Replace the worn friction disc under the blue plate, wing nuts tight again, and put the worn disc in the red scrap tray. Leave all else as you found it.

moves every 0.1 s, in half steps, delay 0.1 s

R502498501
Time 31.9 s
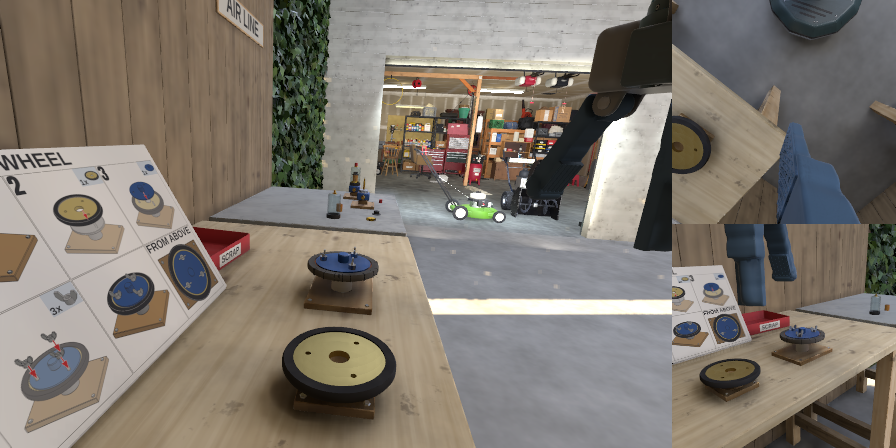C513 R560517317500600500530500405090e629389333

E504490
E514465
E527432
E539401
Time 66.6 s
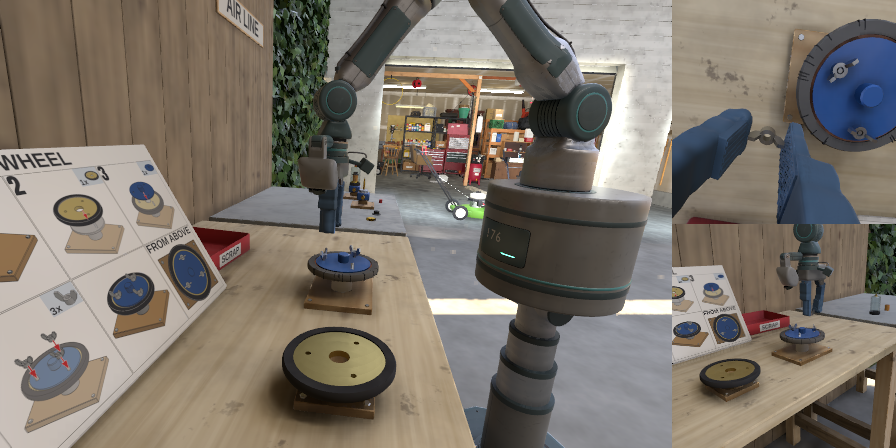C513 R499551439500600499475499403028e560415453

R495590527500486502500
R501588508
R502570500
R502546498
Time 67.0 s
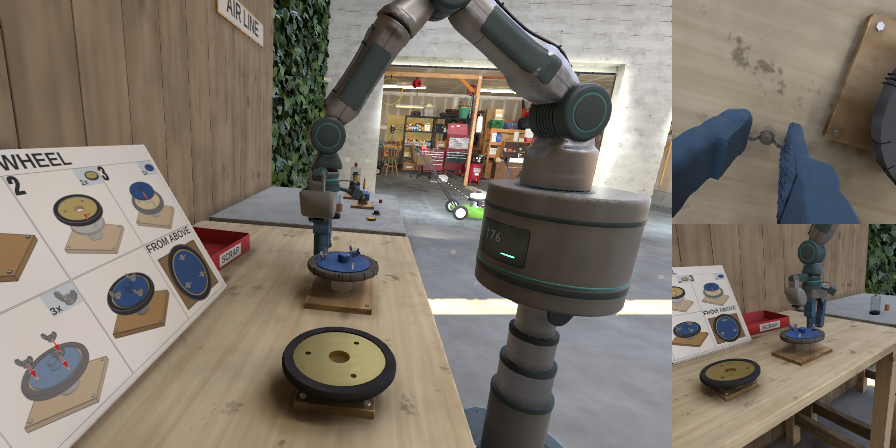C513 R496566447501600499488499401028e551426456

R504526500500500500510
R502508500500500500509
hold
hold
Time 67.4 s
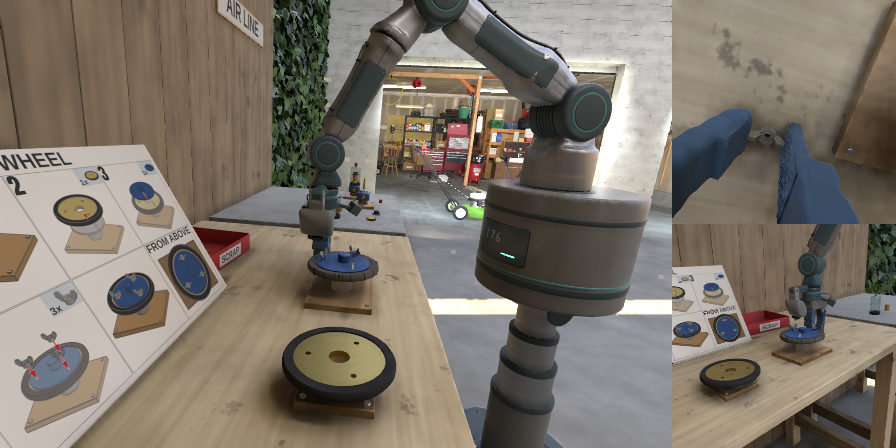C513 R496575447500600499488499401028e548431456

R502498500
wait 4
R502498498
hold
hold
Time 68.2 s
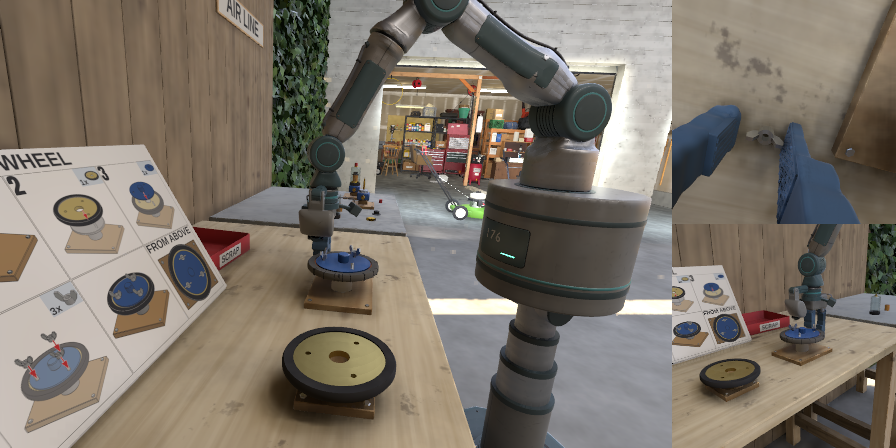C513 R496575447500600499488499401037e548431456

R502496500
hold
R502496500
R502488496
R501474494500500500503
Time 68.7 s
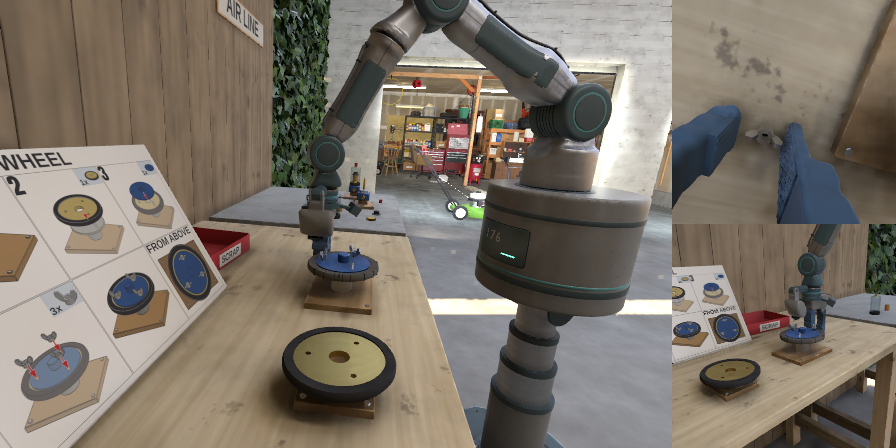C513 R496575446500600499488499401037e548431456

R504456496
R504442498
R502422496500506500500
R501410488500512500500
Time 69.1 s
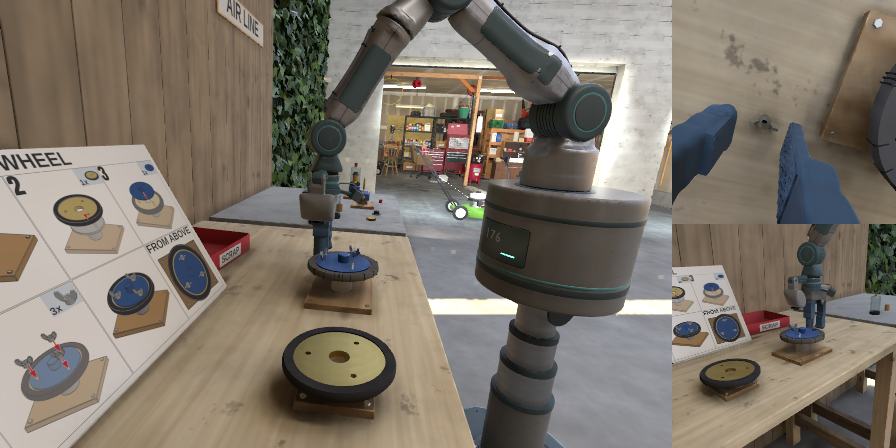C513 R496565445500600499487499401040e551425456

R502420455500516500500
R505442418500516500500
R506470393502516500500
R505488386502518500500
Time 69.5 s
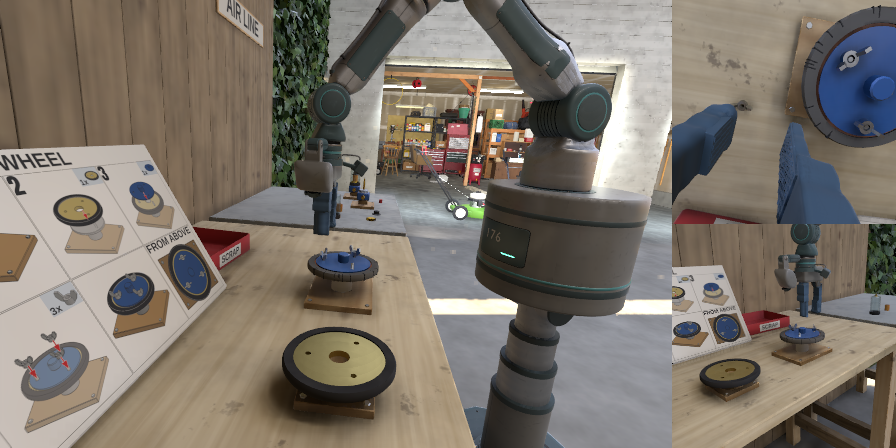C513 R496550434500600499476499403040e559416452

R504498396500516500500
R504500413498512501500
R503498451
R503498484498502501500
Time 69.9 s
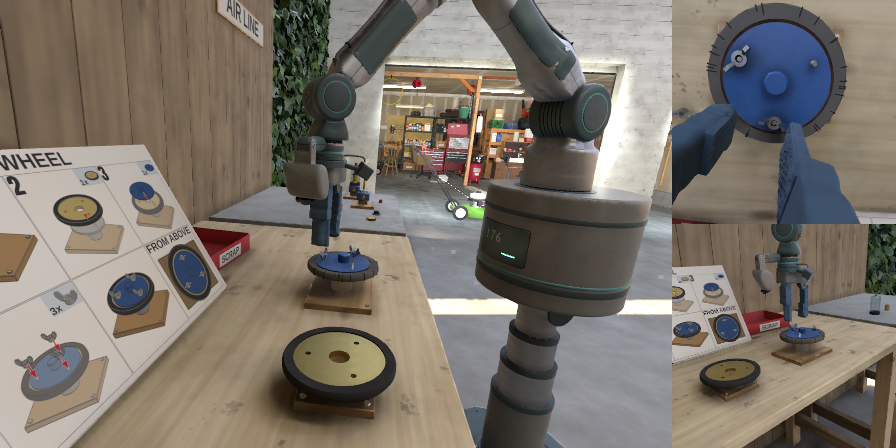C513 R497550413500600500466500406040e560419440

hold
hold
hold
hold
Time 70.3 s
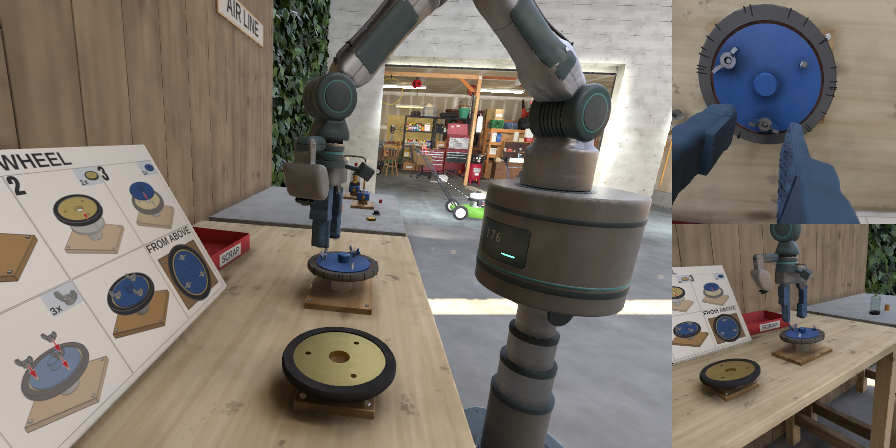C513 R497550412499600500466500406040e561420439

hold
R501498504
hold
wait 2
R500516500499502498497
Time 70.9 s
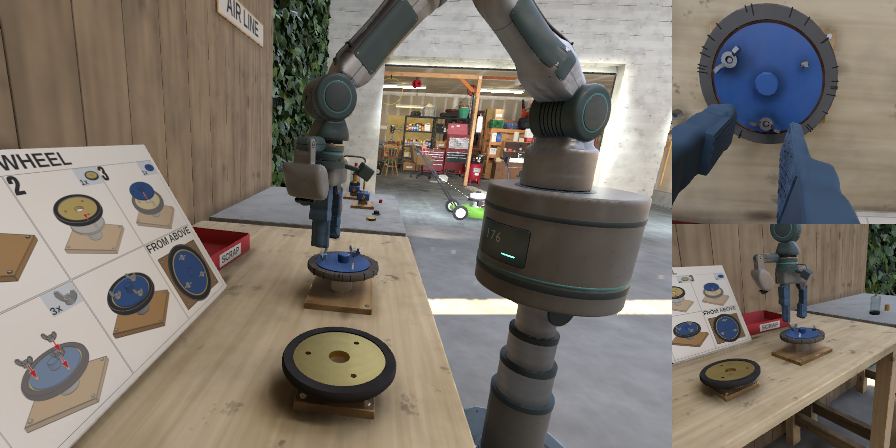C513 R497550413499600500466499406040e560420439

R500532500499504498493
R501532504
R503520507
R505508507
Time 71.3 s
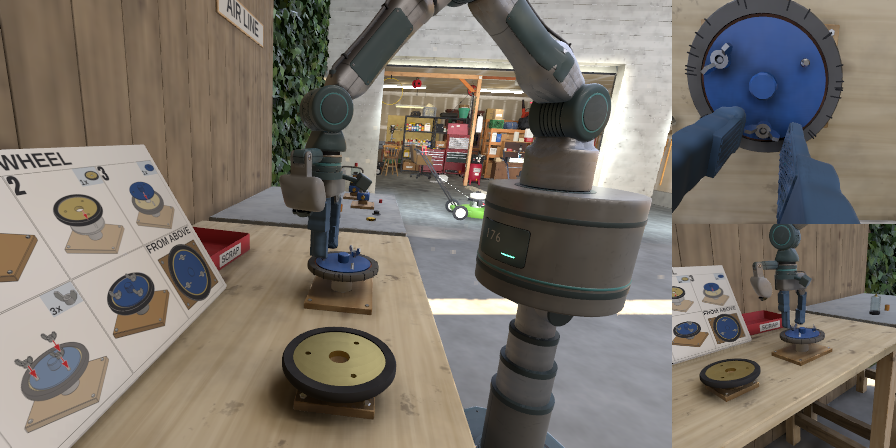C513 R496556413501600499464500407033e558423439

hold
hold
R503496501500500500488
hold
hold
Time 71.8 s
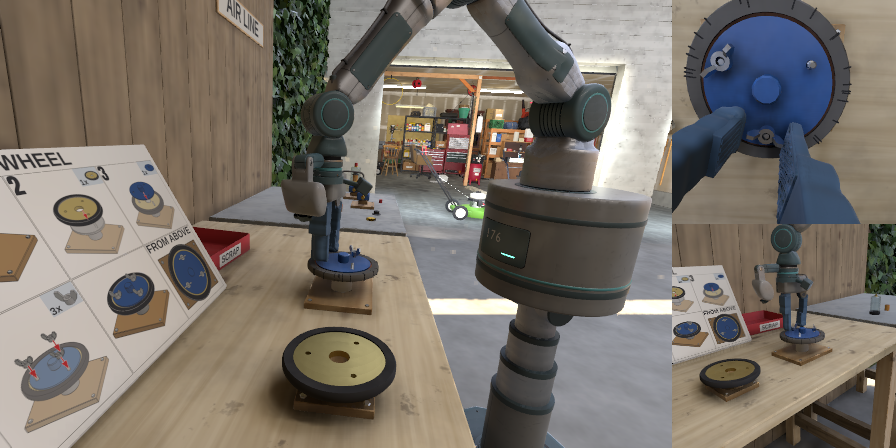C513 R497557413500600499464500407033e558424439

R501498502
hold
hold
hold
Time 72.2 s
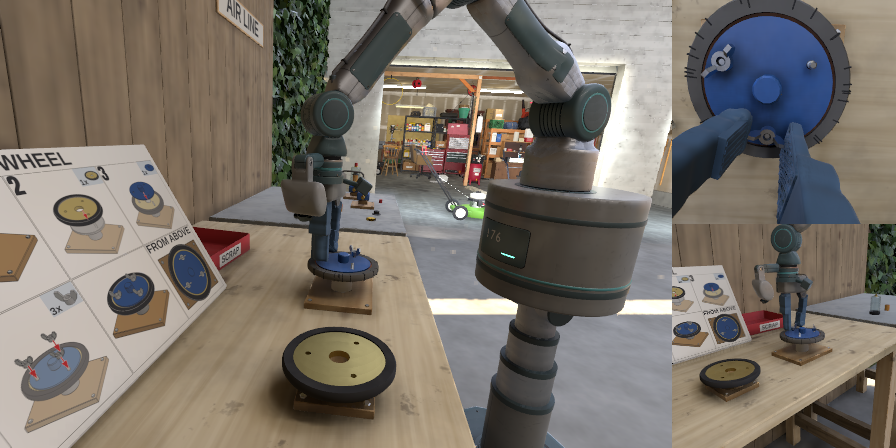C513 R497557414501600499464500407028e558424439

R503494501501500502490
R503488501
R502482499500500500500
R503478501
R501468502
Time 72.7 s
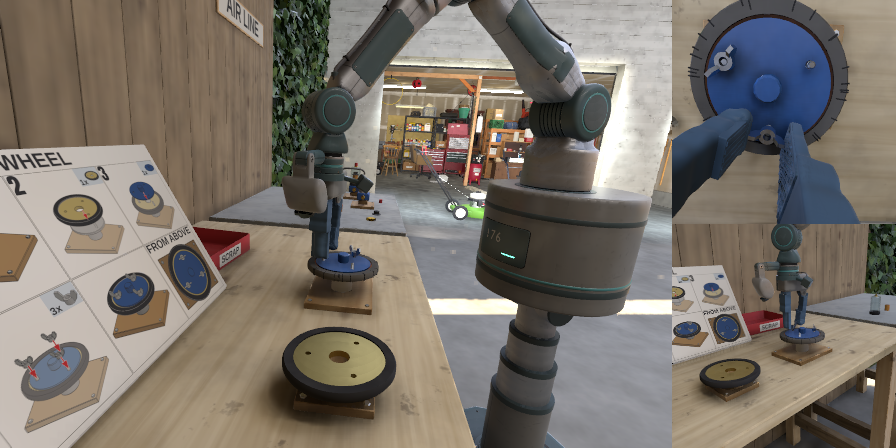C513 R497555413500600500464500407028e559422439

R501462502
R503472501
hold
hold
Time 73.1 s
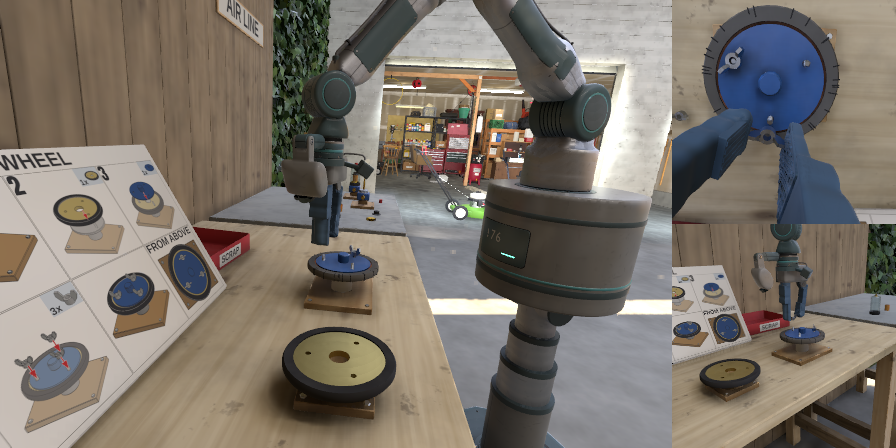C513 R497549414500600500464500407028e561419440

hold
R518498536500494500500
R533498571500486500500
R543496595498484501500
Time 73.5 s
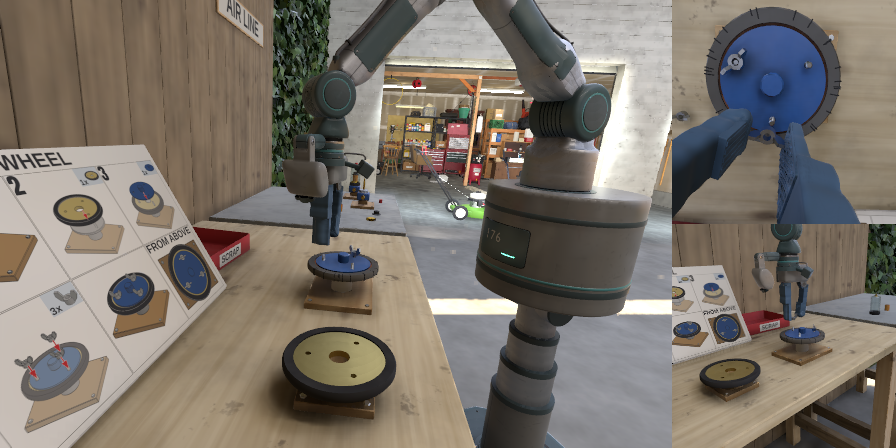C513 R497549414500600500464500407028e561418441

R545498601500482500500
R546514601502480499500
R541534591502480500500
R527566562502484500500
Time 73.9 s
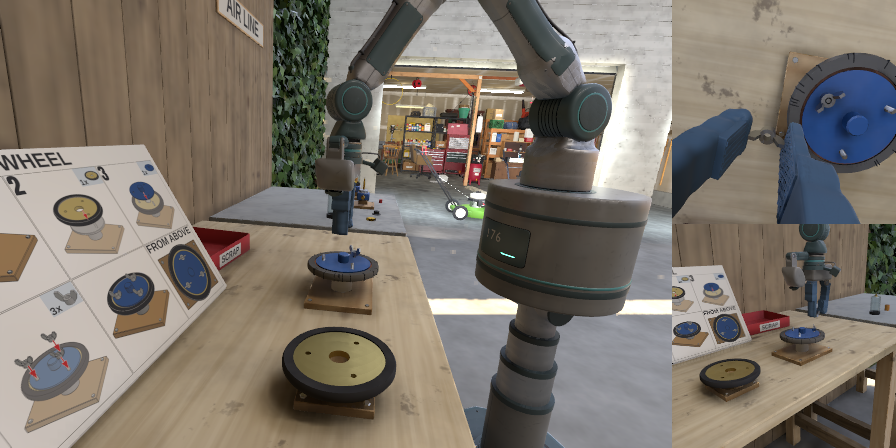C513 R507551436500600499479499402028e564411452

R515590530502488500500
R507592509
R502574502
R502546500
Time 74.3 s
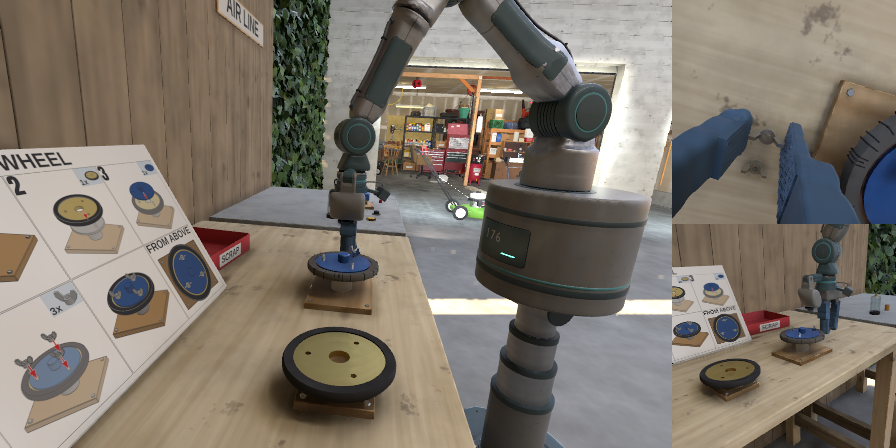C513 R511568445501600500488500401028e556420454

R502524500500500502510
R504508500500500502509
hold
R502498500
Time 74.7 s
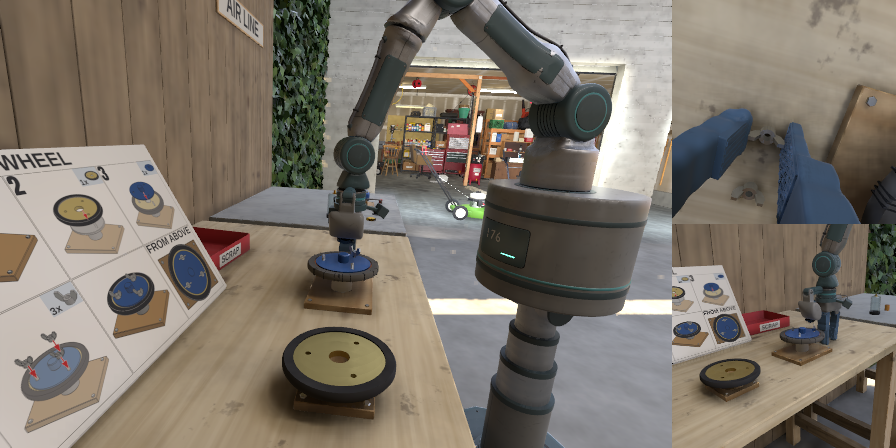C513 R511575445500600500488500401031e552425453

hold
hold
hold
R502486498
R501474494500500500503
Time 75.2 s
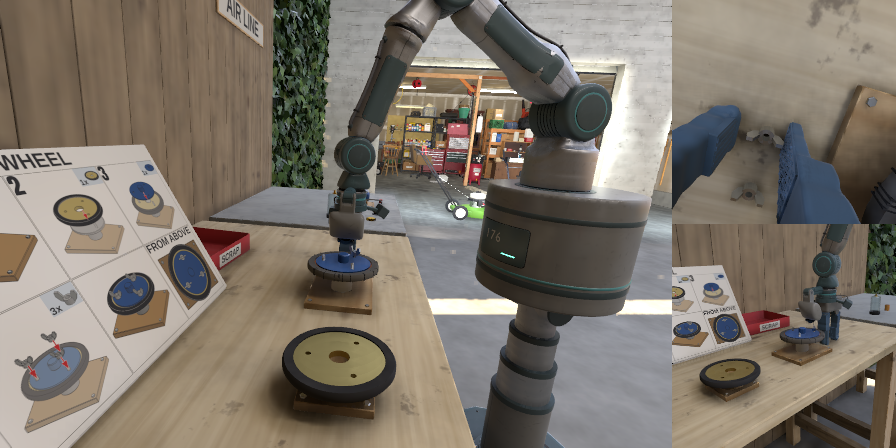C513 R511575445500600500488500401037e552425453

R502456496
R502444498500496500500
R502428498500478500500
R503420492500458500500
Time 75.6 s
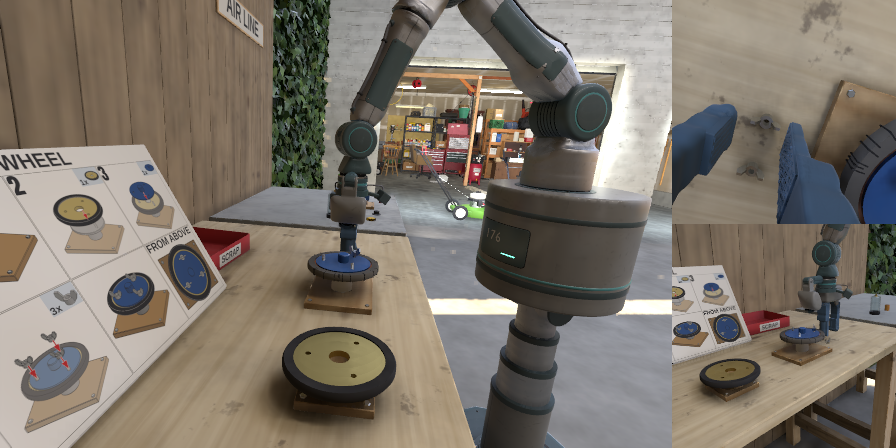C513 R511565444500600500491500400040e556419454

R509424474500446500500
R514438453500444498500
R516462432500444498500
R516484420500444500500
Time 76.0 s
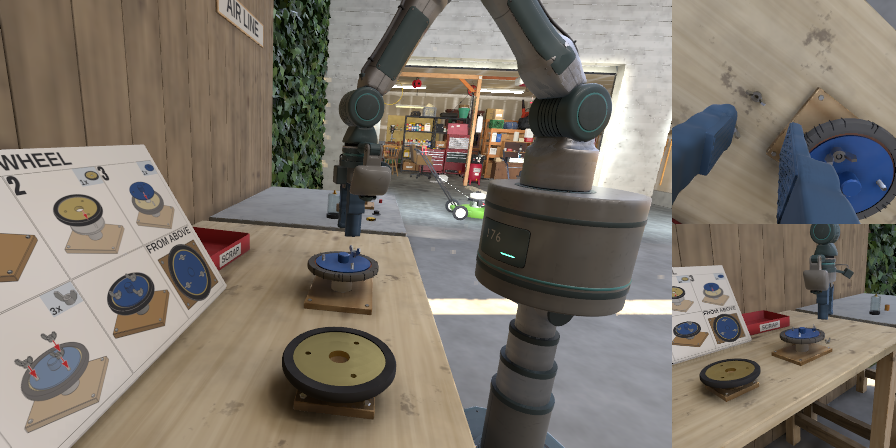C513 R512552439500600500524500403040e565409452

R518496417500446500500
R519498425500452500500
R514498455498472499500
R506498485498490499500
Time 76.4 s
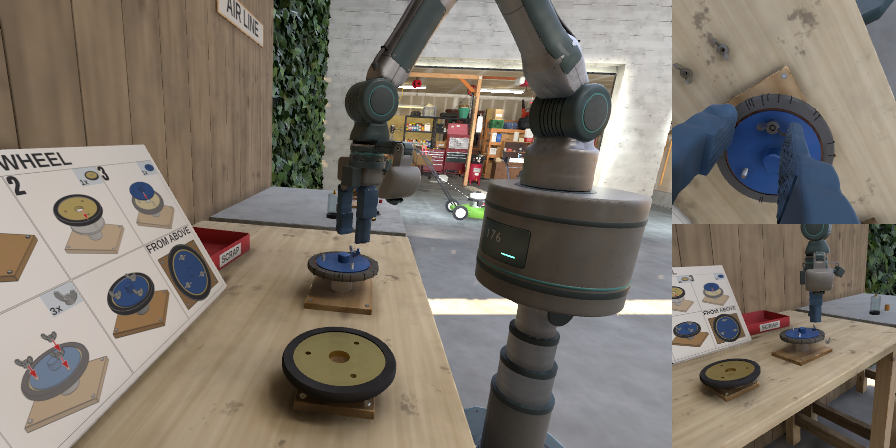C513 R515550422500600500560500420040e569409443

hold
hold
R502518504499502502497
R502536504499502502493
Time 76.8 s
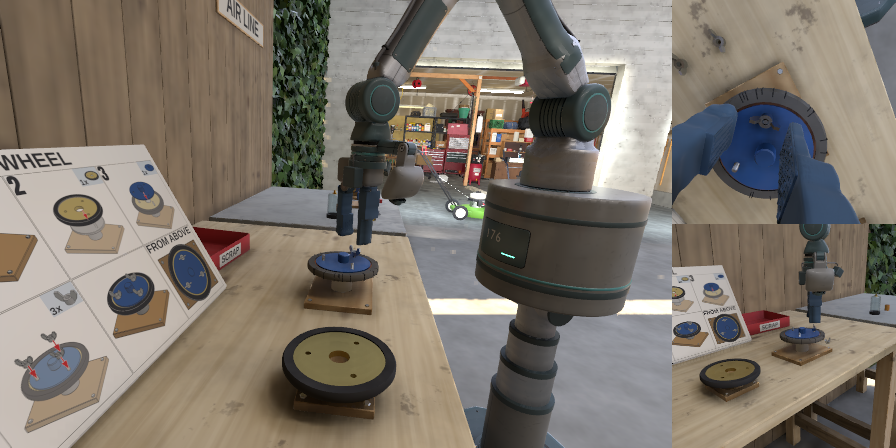C513 R516550420500600500563500423040e569409442

R501534506500502500500
R496520507
R499508507
hold
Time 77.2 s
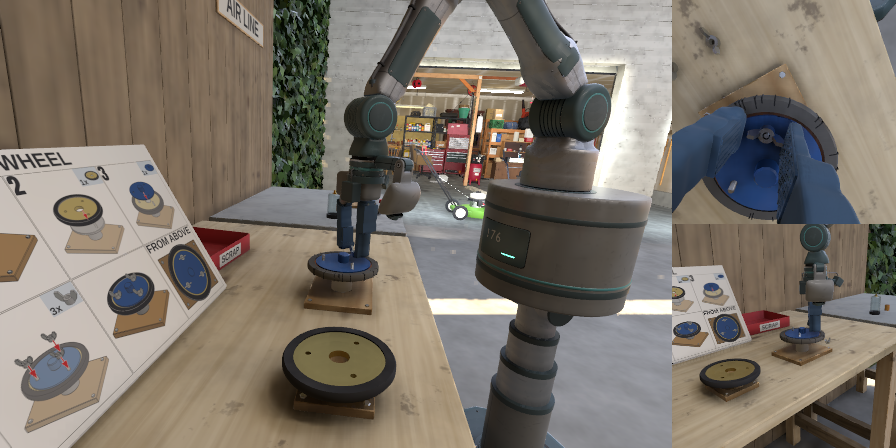C513 R516557421500600500562500422033e565413441

hold
R502498501500500500488
hold
hold
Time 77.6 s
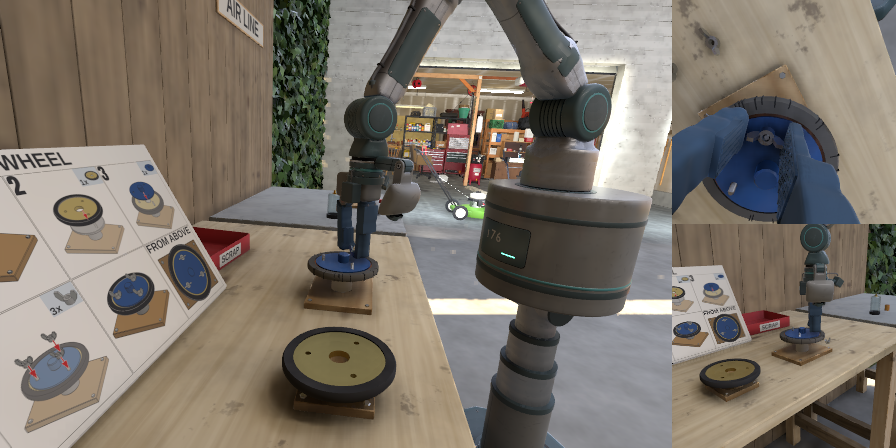C513 R516557421500600500562500422029e565414441

hold
R502496501
R502492501
R502486501500500500490
R502480501
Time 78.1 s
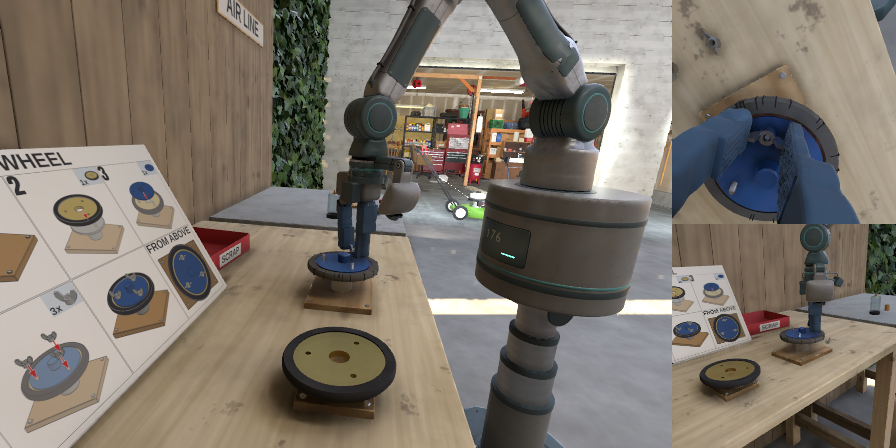C513 R516557421500600500562500422028e565413441

R502472501
R502464501
R502466501
hold
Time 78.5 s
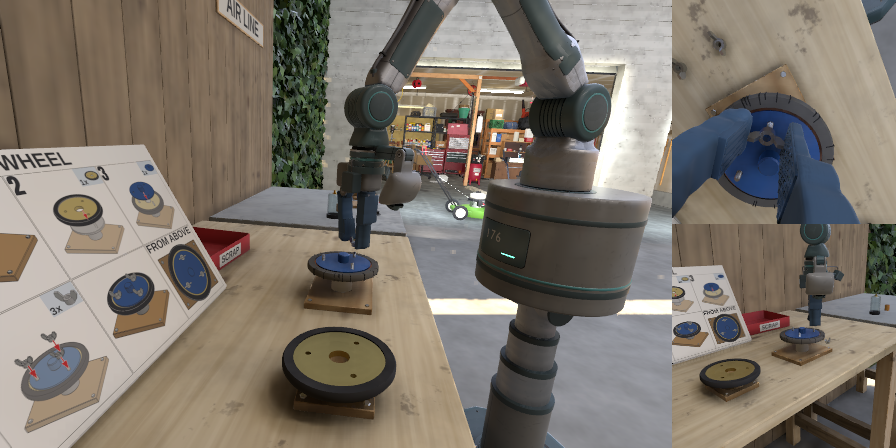C513 R515552421500600500562500422028e568410443

hold
R500498500
hold
hold
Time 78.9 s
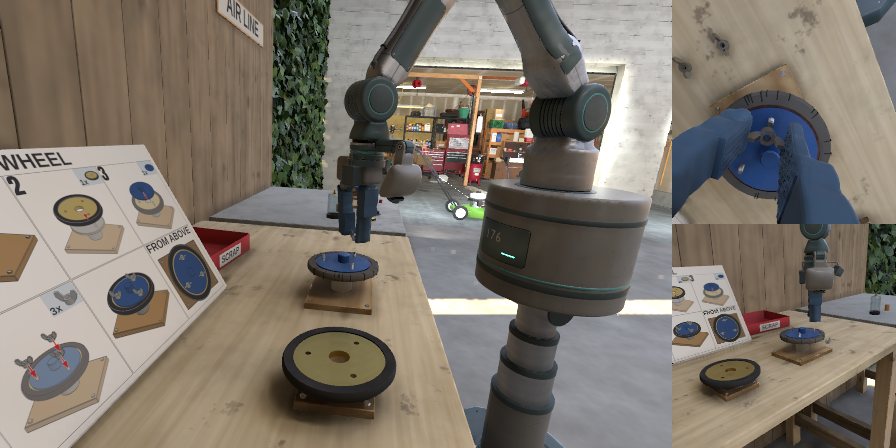C513 R515550421500600500562500422028e569409443

R516498531499522502500
R531498561499546502500
R538498577499556502500
R538504575501556498500
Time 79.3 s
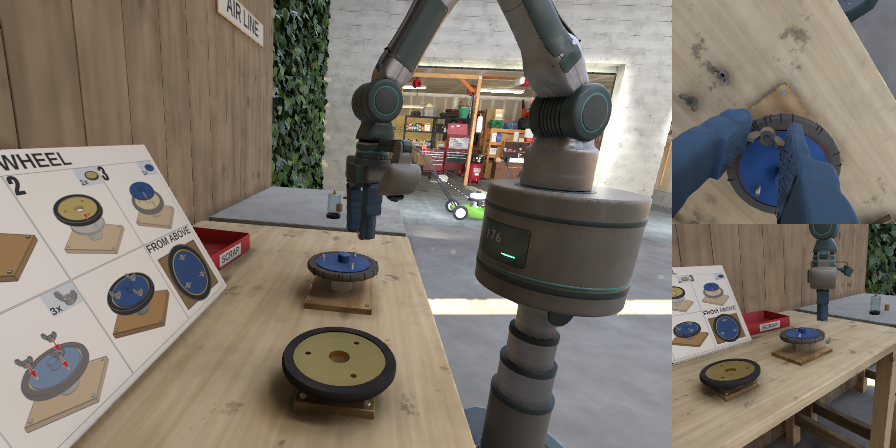C513 R519549429499600499544499410028e570407446

R532522566501558498500
R526542557502556501500
R519564536502552500500
R510578517502544500500
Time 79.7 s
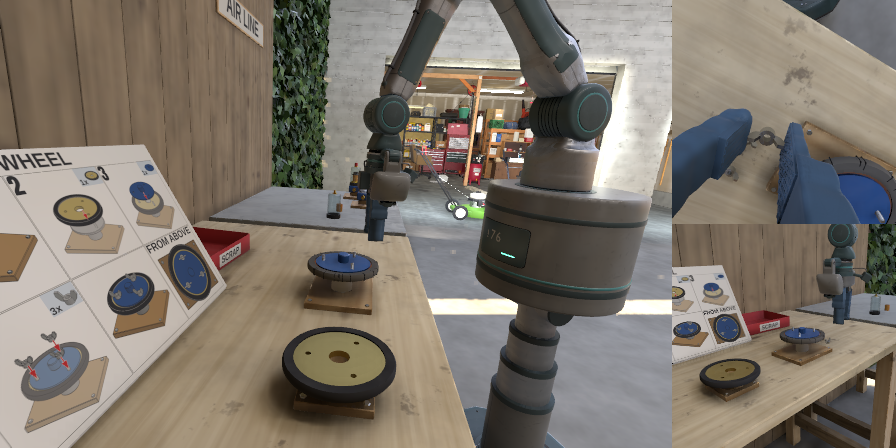C513 R525554441500600499509499400028e569406453

R504580506500526500500
R502572502
R502548500500500502500
R502526500500500502510
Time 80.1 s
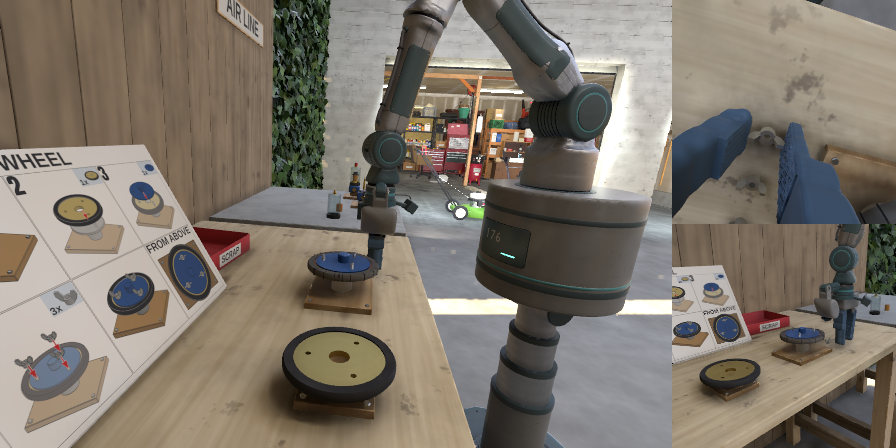C513 R526573443500600500488500401028e558417451

R502508500500500502509
hold
hold
hold
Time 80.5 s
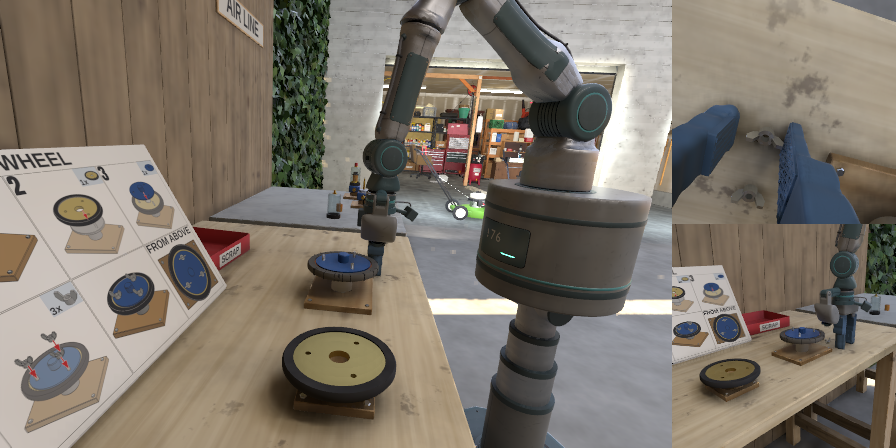C513 R526575443499600500488500401038e556420450

hold
hold
hold
hold
R502486498
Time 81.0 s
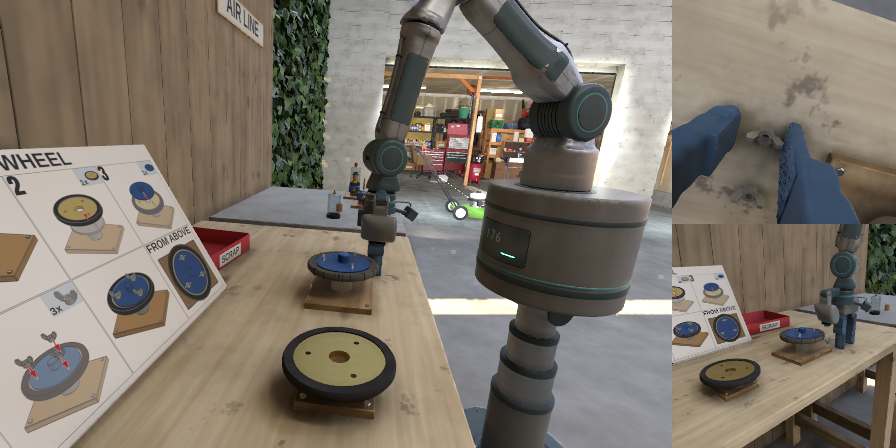C513 R526575443499600500488500401037e556420450

R502474496500500500503
R502458496
R502442498500498500494
R500422496500492500500
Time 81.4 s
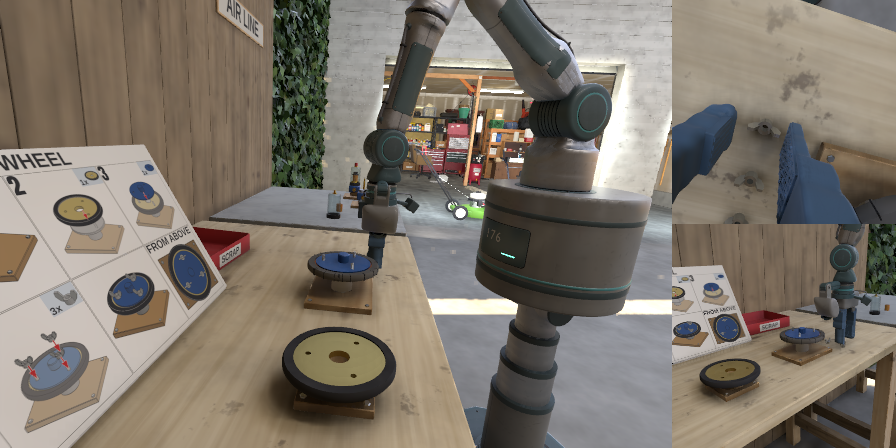C513 R526569442499600500488500401040e559416451

R494408487500486500500
R478420458500482500500
R457444424500480498500
R443474403500480498500
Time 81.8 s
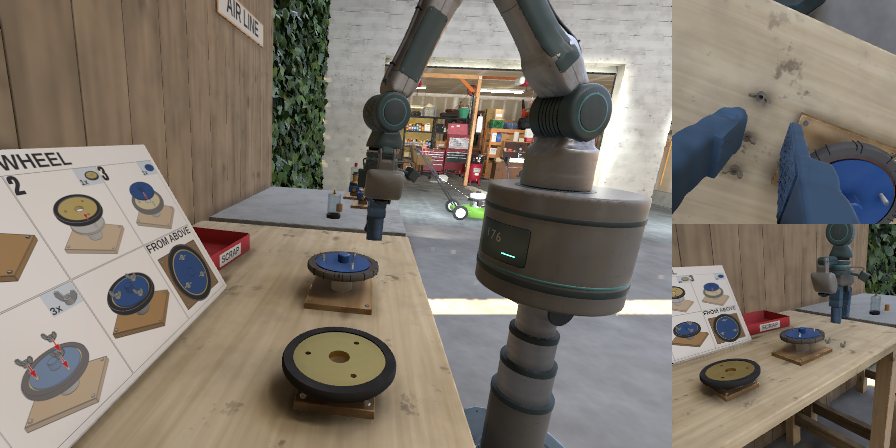C513 R524553439499600500497500400032e569406451

R441492397500480500500
R448500405500482500500
R458498422500486500500
R477498457498492502500
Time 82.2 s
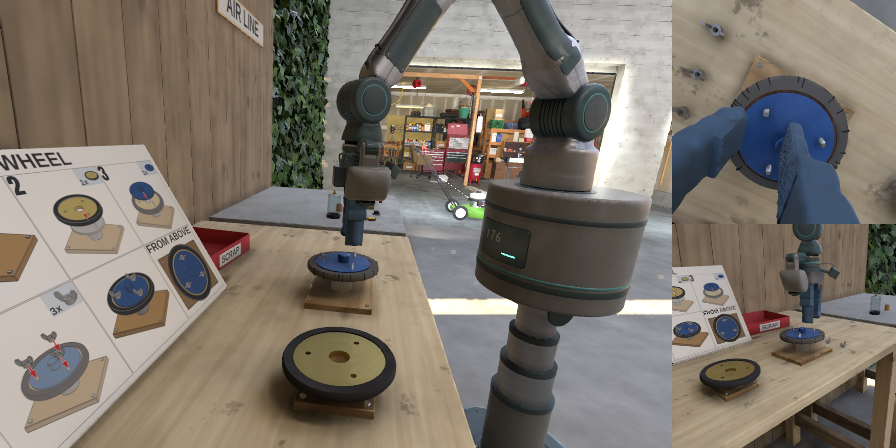C513 R511550416500600501512501401032e567411441

R494498487
hold
hold
R498520502
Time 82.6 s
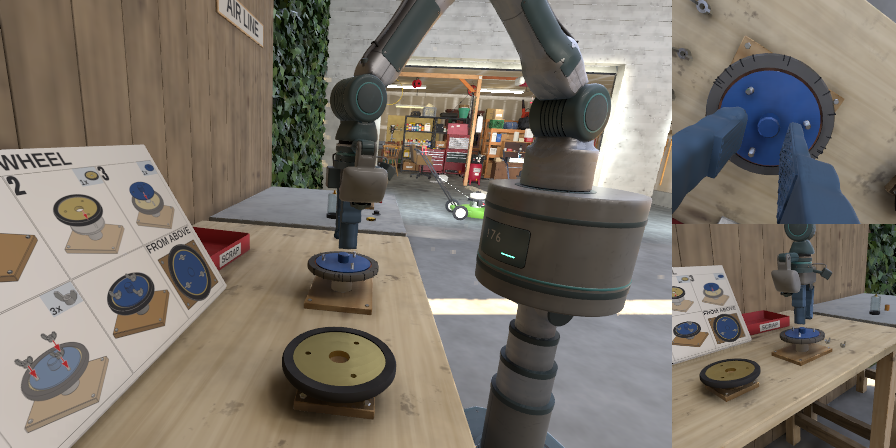C513 R509550412499600500515500401032e566414438

R498538502498500498496
R499540504
R499526508
R501512506
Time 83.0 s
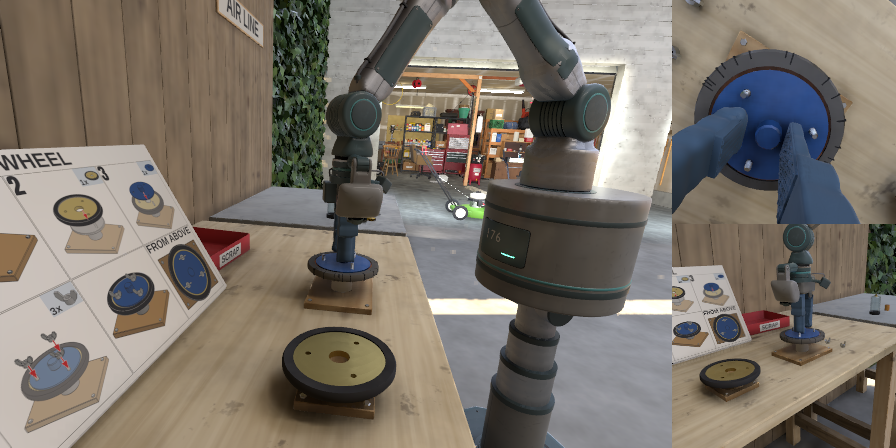C513 R508557413501600499515499401028e563418438

R501502504
hold
R502498502500500500486
hold
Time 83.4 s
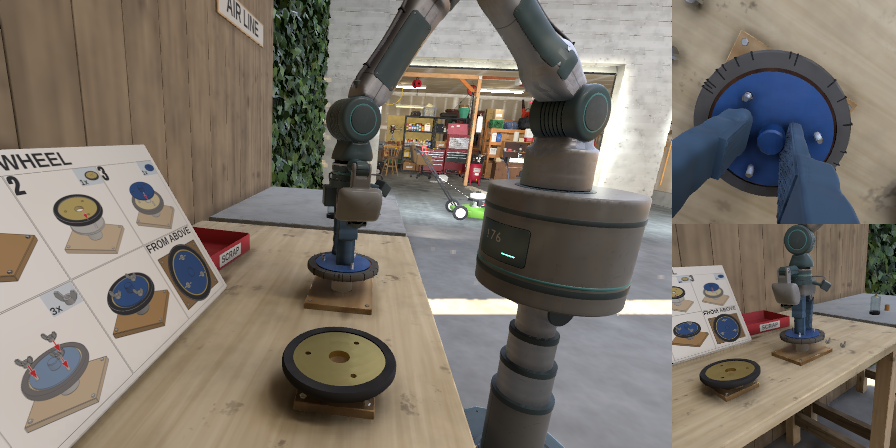C513 R508559413500600499515499401028e562419438

hold
R502498500
R502496500502500500494
R502486500
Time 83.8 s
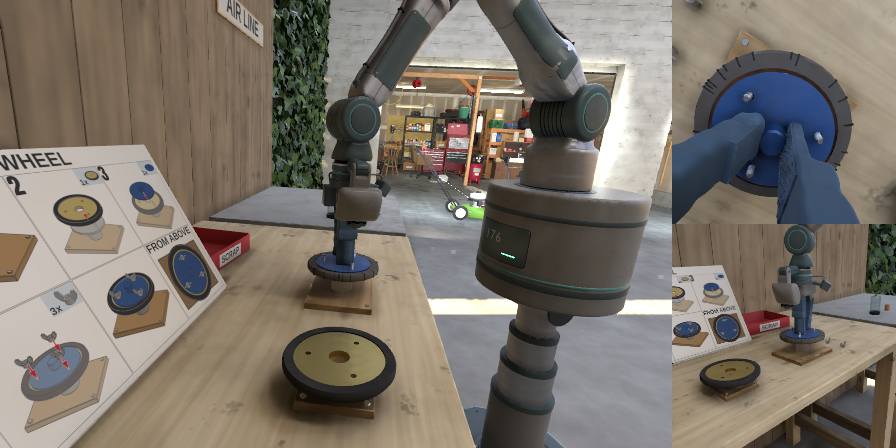C513 R508559413500600499515499401018e562419438

R502474500
R502460500
R502456502
R502470502
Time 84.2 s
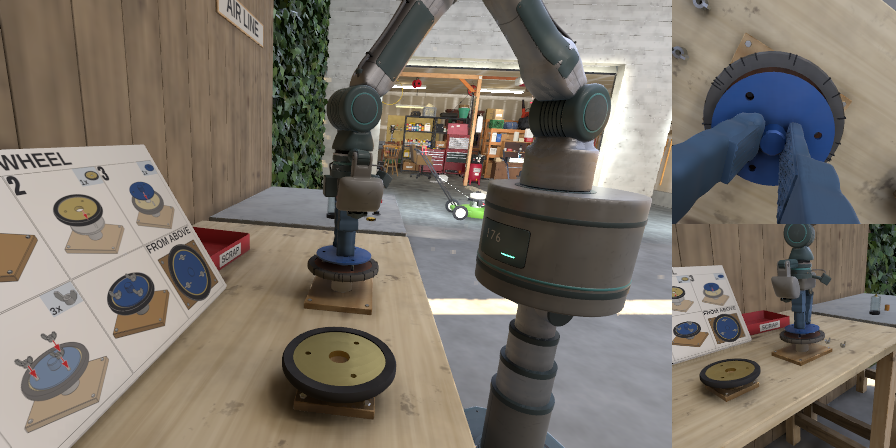C513 R508553413500600500515500401018e564416438

hold
hold
R502496500
hold
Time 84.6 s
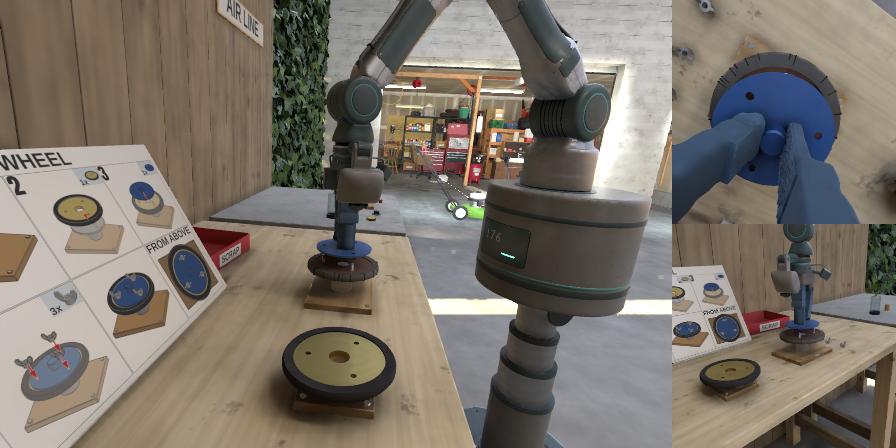C513 R508551413500600500515500401018e565415439

hold
R502494500
hold
hold
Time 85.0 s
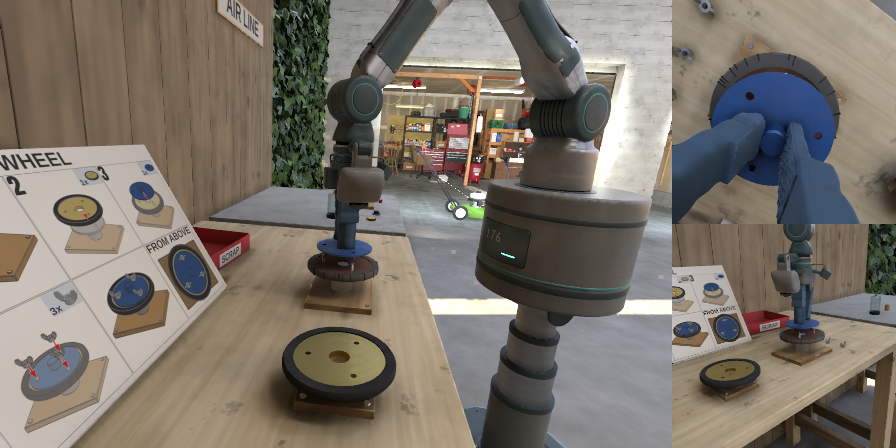C513 R508551413500600500515500401018e565414439

hold
R506496539500500502500
R510496578497498504500
R512498605497498504500
R513502611500498502500
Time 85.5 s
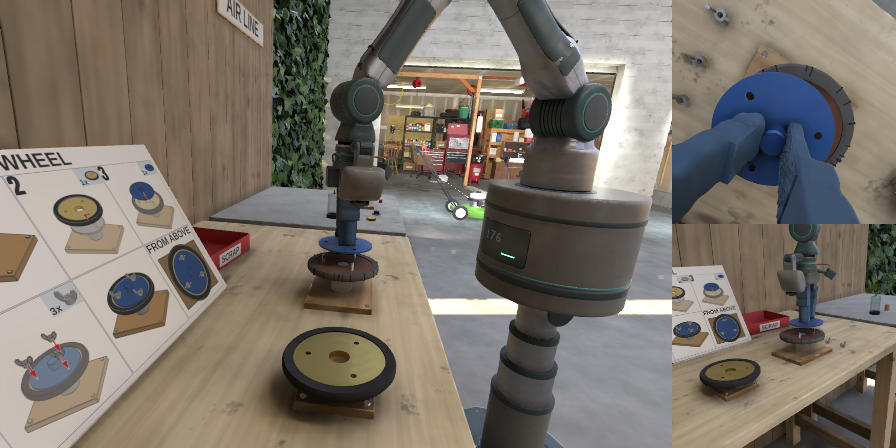C513 R509551418499600500515500401018e566412443

R512514609502498502500
R512528608
R513542602502498500500
R513550598
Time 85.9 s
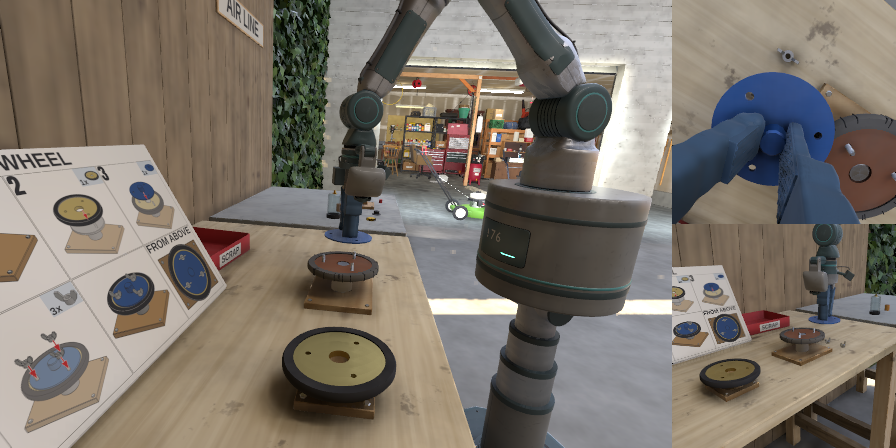C513 R511553441497600498517499401018e564410456

R512556592502498500500
R512560588
R511552573502502498500
R510542557503506496500
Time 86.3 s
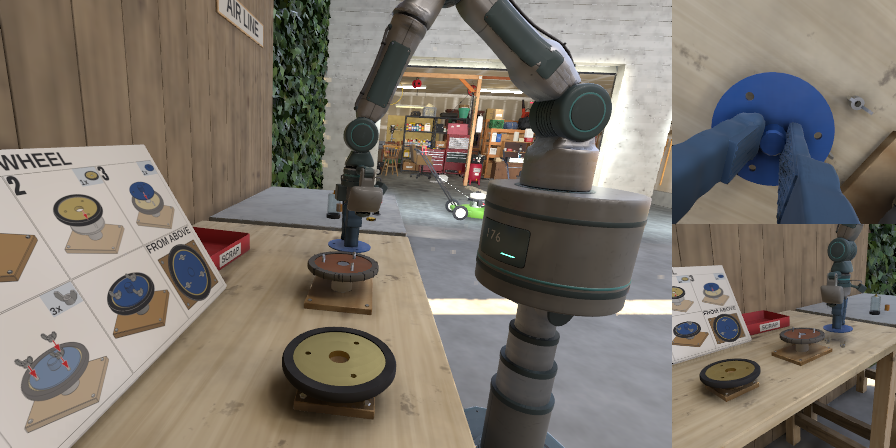C513 R514566463498600498518499402018e557416467

R507528530503506496500
R503520509502502498510
R502510498
hold
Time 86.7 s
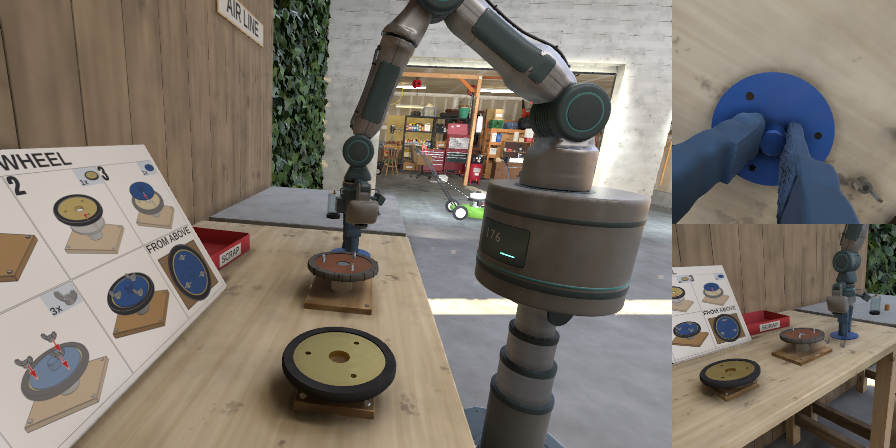C513 R515574471500600499515499401020e552422471

hold
hold
hold
R503488496
R503476494
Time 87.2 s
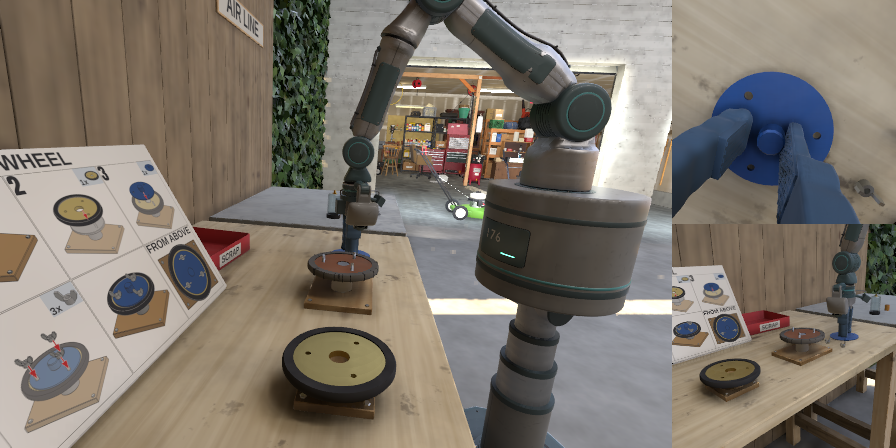C513 R515574471500600500515500401028e552422471

R503458494
R503448494500504502500
R506458485496526512500
R510478471493548521500
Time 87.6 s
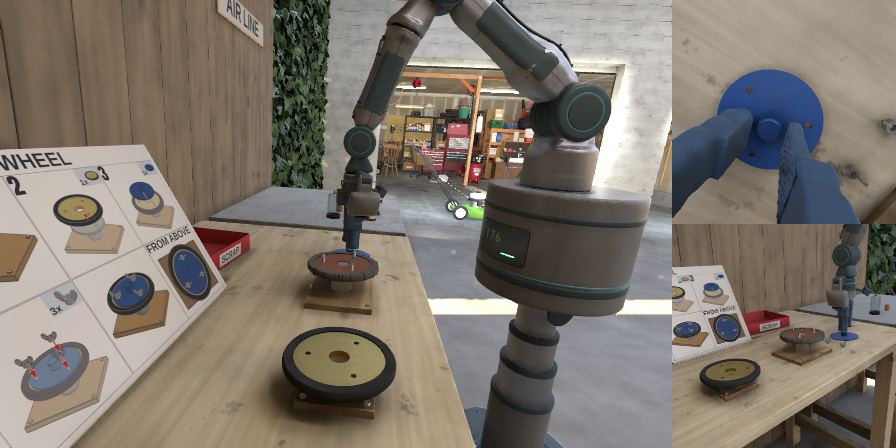C513 R515567470499600500514500401028e556417470

R513488463492558523500
R513488458491558526500
R514486458490558528500
R514484457490558527500
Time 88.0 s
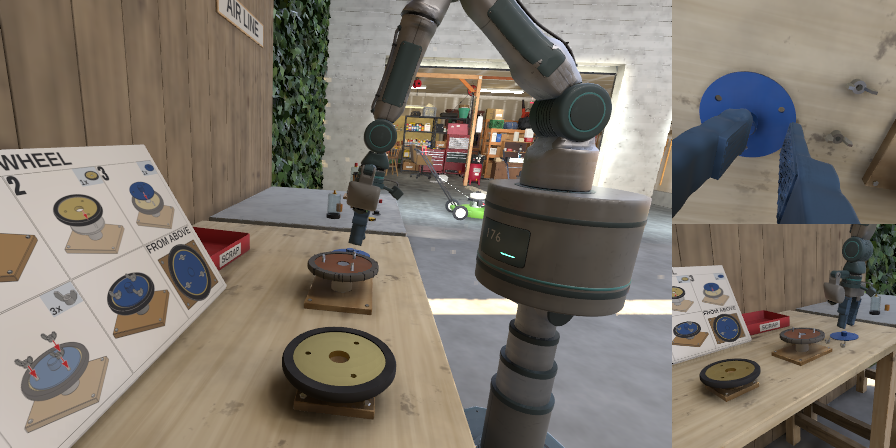C513 R517564464485599498481495402028e561411466

R515484454489556528500
R516486453487556532500
R515486451486554533500
R517488450486552536500
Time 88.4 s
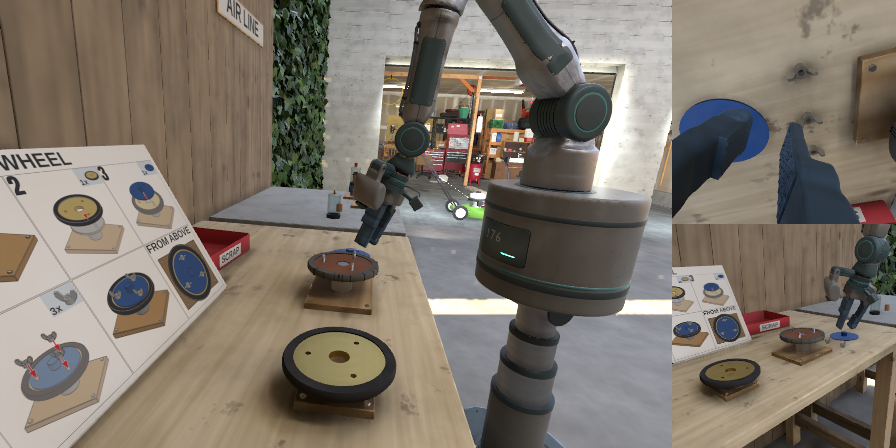C513 R520561454462592503441478423028e565409456

R520488448485548538500
R520490446485546543500
R518490444484542548500
R520492443482536551500
